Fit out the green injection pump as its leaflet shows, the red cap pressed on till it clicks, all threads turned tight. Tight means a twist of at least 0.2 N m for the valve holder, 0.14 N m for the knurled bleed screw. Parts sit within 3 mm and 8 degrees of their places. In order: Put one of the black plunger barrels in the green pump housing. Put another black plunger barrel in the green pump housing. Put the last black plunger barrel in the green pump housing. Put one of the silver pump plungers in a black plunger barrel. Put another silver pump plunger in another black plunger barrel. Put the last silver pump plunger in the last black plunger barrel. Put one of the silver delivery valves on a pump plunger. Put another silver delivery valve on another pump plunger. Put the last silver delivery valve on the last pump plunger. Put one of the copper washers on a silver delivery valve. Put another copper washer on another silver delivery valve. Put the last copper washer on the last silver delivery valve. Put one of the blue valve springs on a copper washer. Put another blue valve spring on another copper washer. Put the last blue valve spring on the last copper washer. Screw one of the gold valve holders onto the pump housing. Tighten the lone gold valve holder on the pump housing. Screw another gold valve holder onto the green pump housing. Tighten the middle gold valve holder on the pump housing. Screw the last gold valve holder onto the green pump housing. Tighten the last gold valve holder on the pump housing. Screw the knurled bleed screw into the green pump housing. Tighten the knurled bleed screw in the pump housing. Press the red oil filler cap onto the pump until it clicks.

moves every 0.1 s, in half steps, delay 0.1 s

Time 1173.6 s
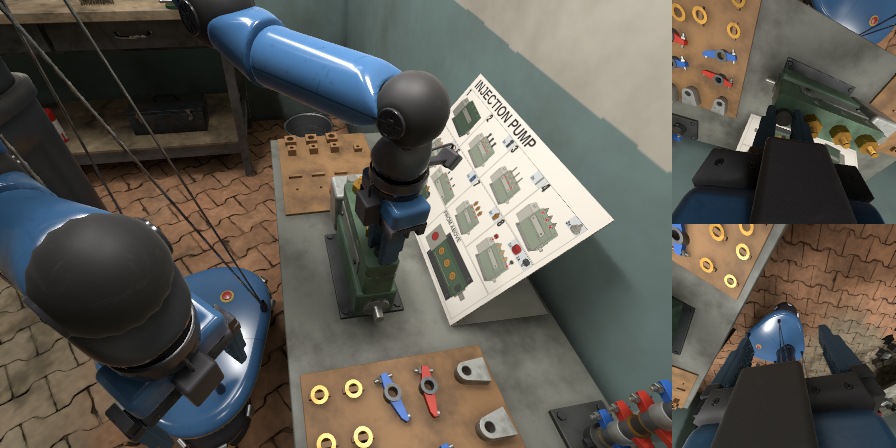C548 R466604281500600500445500417094e402568323 L520604331500600500484500599024e461540384

L500502500500602500500
L500502500500576500500
L500502500500536500500
hold
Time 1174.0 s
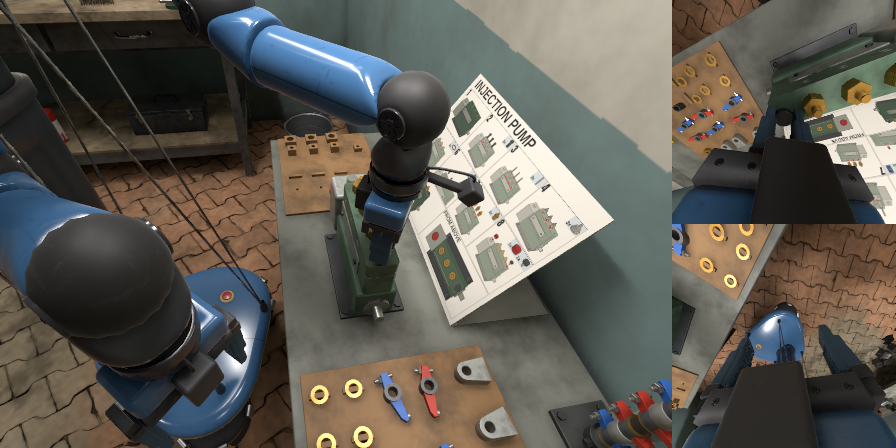C548 R466604281500600500445500417094e402568323 L520604331500600500546500589024e461540384

hold
L500502500500500500510
L500502500500500500505
hold
hold
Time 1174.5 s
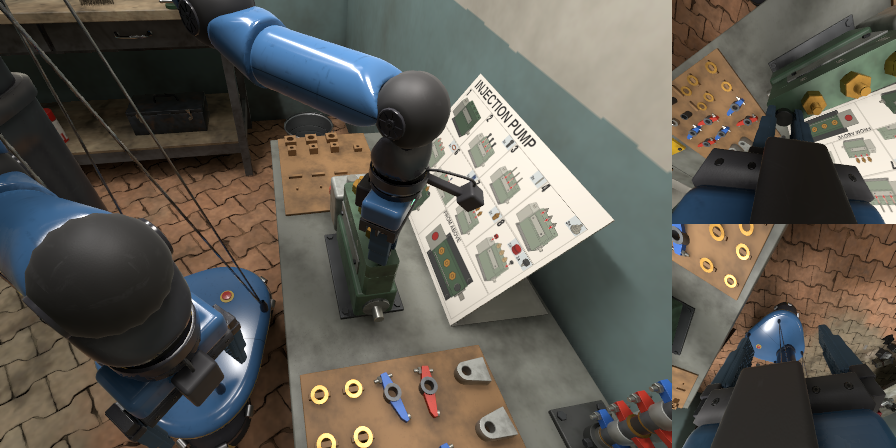C548 R466604281500600500445500417094e402568323 L520605331500600500548500588030e461540384

hold
hold
L500498500500492500500
L500498500500458500500
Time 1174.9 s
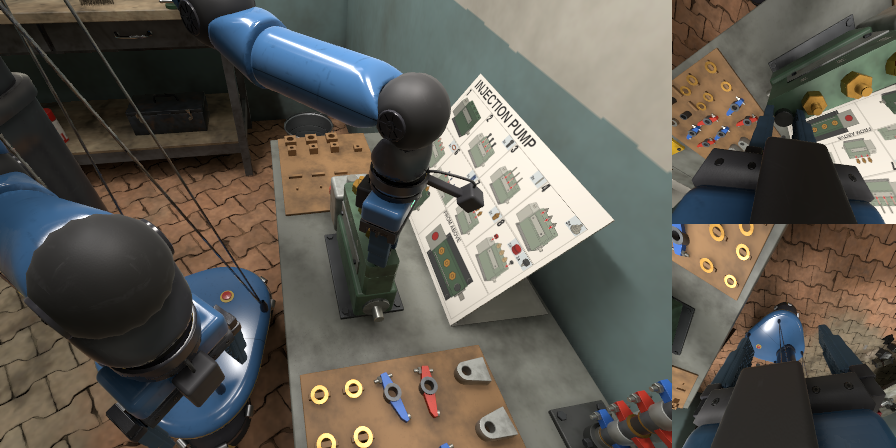C548 R466604281500600500445500417094e402568323 L520605331500600500545500589029e461540384

L500498500500422500500
L500500500500402500500
L500500500500392500500
L498500499500390500500
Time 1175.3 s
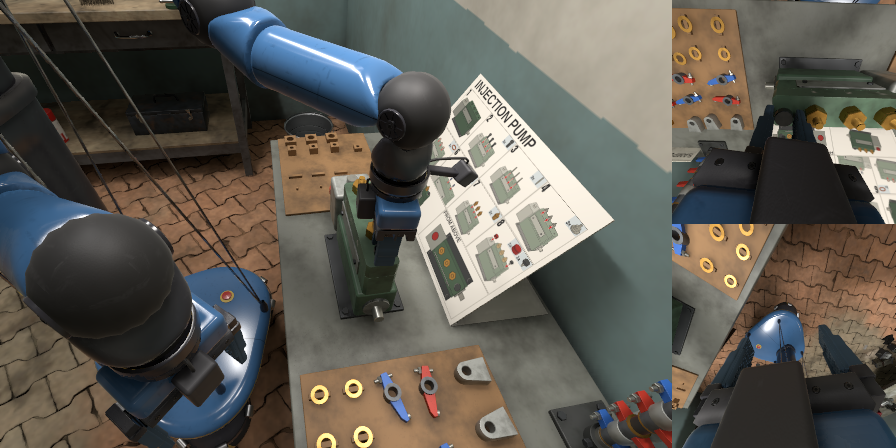C548 R466604281500600500445500417094e402568323 L520605331500600500478500598029e461540384

L498498499500390500500
L499498502500390500500
L499500502500390500500
L500500500500390500500
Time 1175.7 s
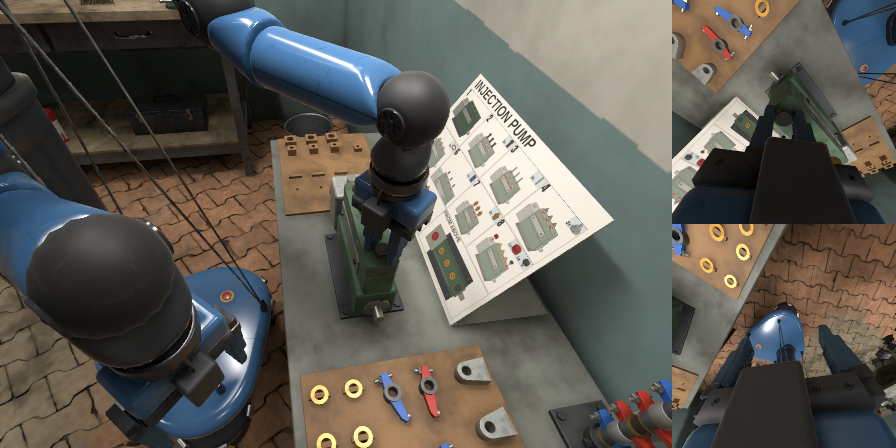C548 R466604281500600500445500417094e402568323 L520605331500600500413500549029e460541385

L500500500500390500500
L500500500500390500500
L500500500500390500500
L500500500500390500500
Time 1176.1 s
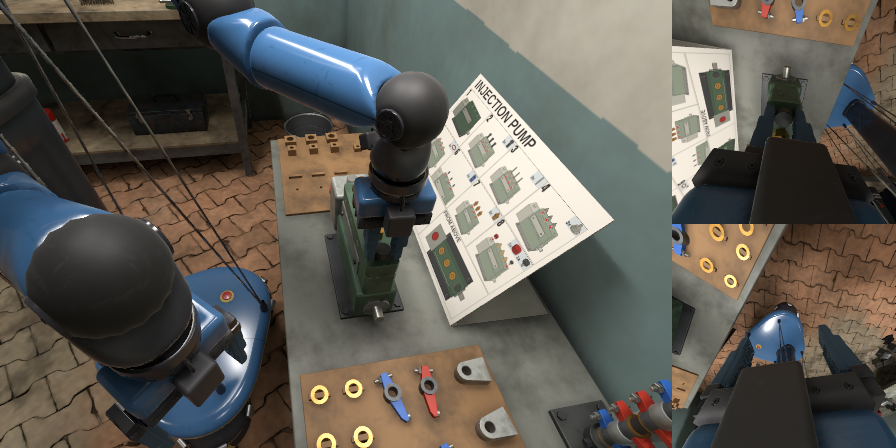C548 R466604281500600500445500417094e402568323 L520605331500600500405500468029e460541385

L500498500500390500500
L499498502500390500500
L499500502500390500500
L500500500500390500500
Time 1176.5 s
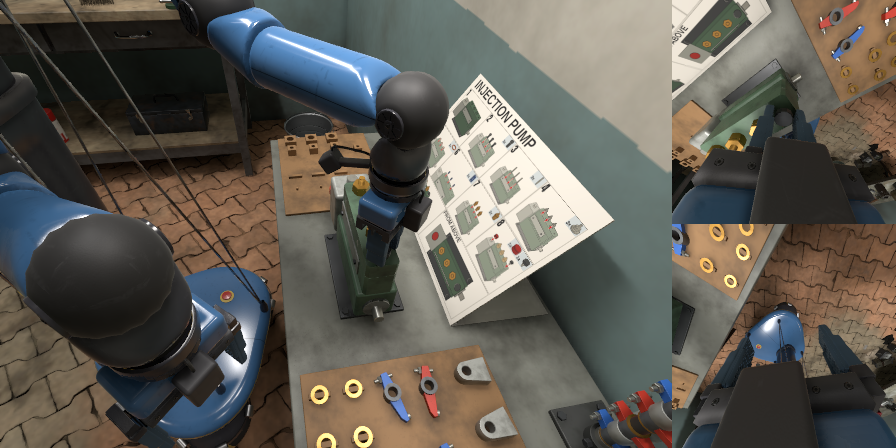C548 R466604281500600500445500417094e402568323 L520605331500600500460501408029e460541385

L500498500500390500500
L498498499500390500500
L500500500500390500500
L500500500498390499500
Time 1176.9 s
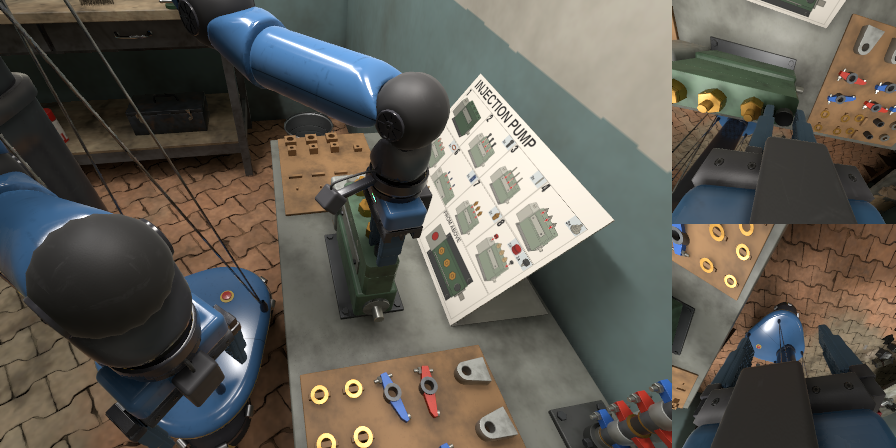C548 R466604281500600500445500417094e402568323 L520605331500600501542501409029e461540384

L500500500498390499500
L500500500500390500500
L500498500500390500500
L500498500500390500500
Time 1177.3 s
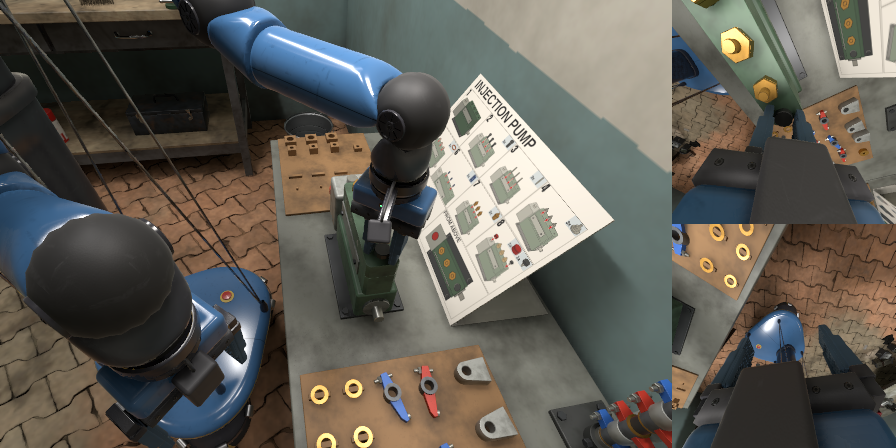C548 R466604281500600500445500417094e402568323 L520605331500600500595500470029e461540384

L498500499500390500500
L500500500500396500500
L499500502500408500500
L500500500500444500500
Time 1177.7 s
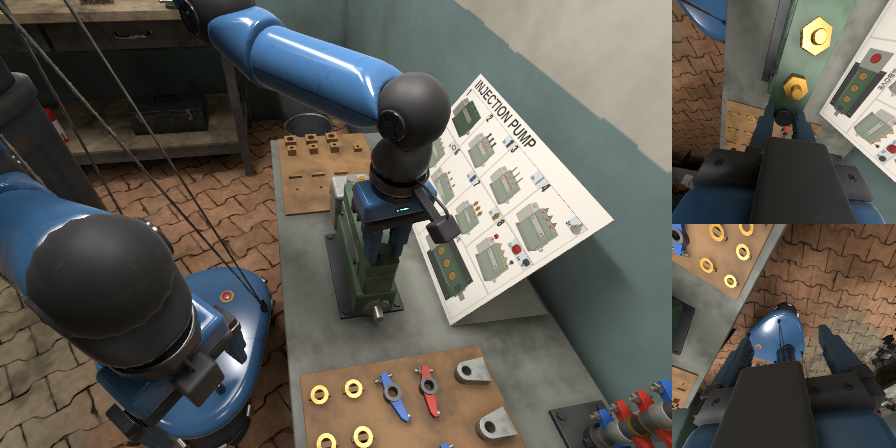C548 R466604281500600500445500417094e402568323 L520605331500600500587500550029e461540384

L500500500500480500500
hold
L500498500500500500485
hold
hold
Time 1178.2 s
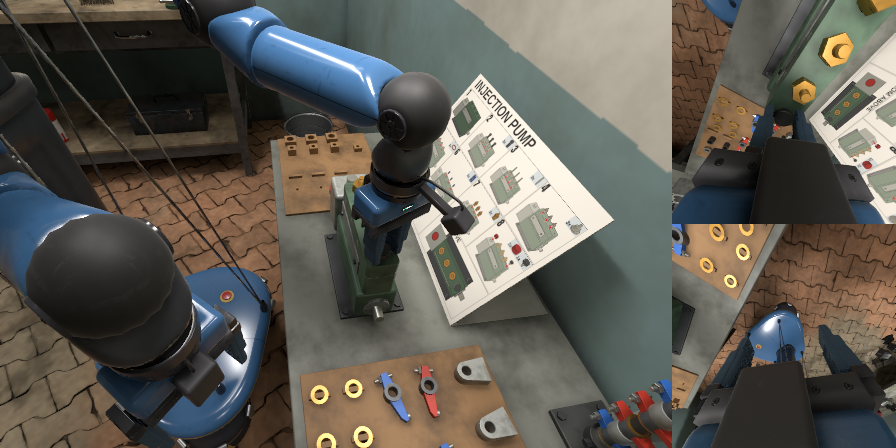C548 R466604281500600500445500417094e402568323 L520605331500600500584500554029e461540384

hold
hold
hold
L499500502500508500500
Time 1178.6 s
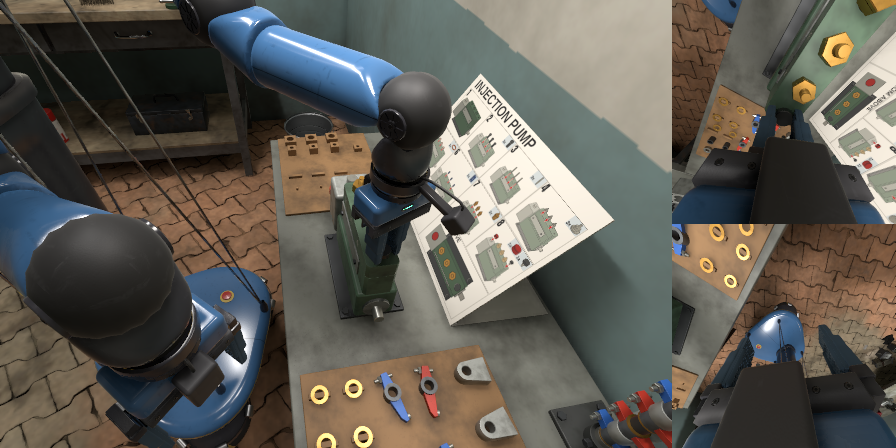C548 R466604281500600500445500417094e402568323 L520605331500600500584500553024e461540384

L499500502500542500500
L499500502500578500500
L499500502500598500500
L499500502500606500500
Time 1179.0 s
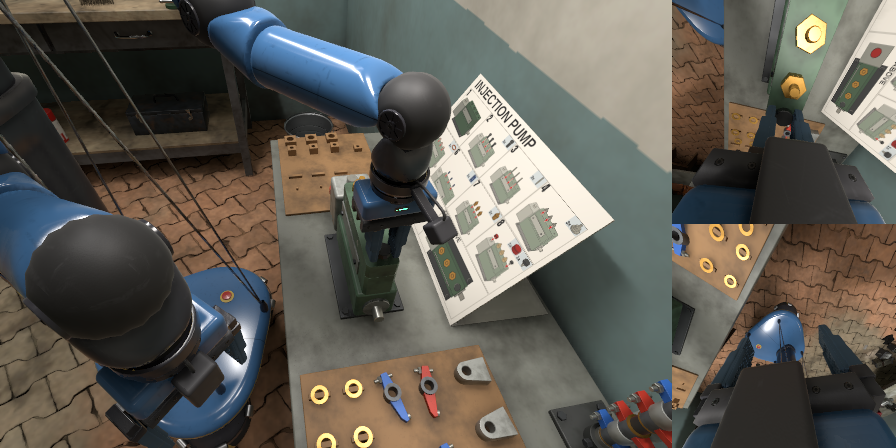C548 R466604280500600500445500417094e402568323 L520605331500600500600500506024e461540384

L499500502500610500500
L500500500500610500500
L500500500500610500500
L500500500500610500500
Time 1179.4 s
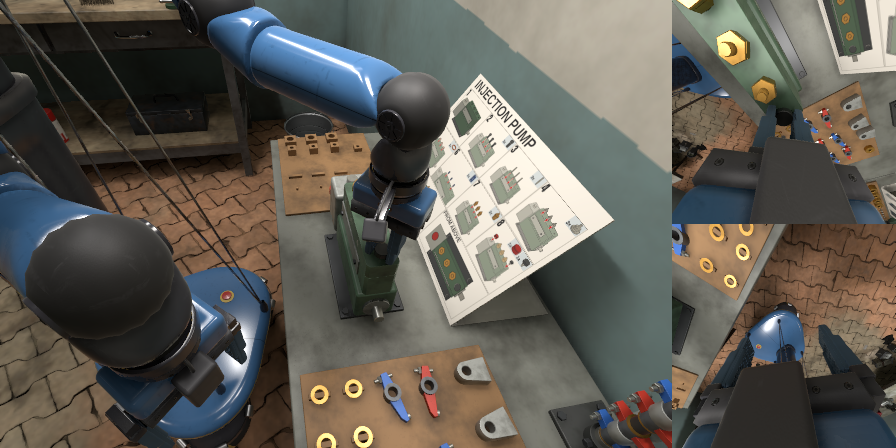C548 R466604281500600500445500417094e402568323 L520605331500600500564500423024e461540384

L500500500500610500500
L500500500500610500500
L500500500500610500500
L500500500500612500500
